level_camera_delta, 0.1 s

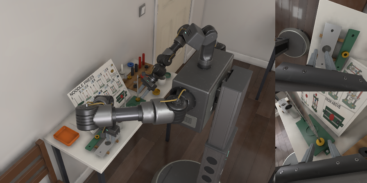R 13 1268 1422, -60 71 -37, -53 0 85, 44. L -161 1252 1021, 0 100 0, -87 0 50, 24. Base. Camera 1322, 0 66 75, 100 1 0

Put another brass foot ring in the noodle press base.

R517465529500518500496 L500500500 B500500500
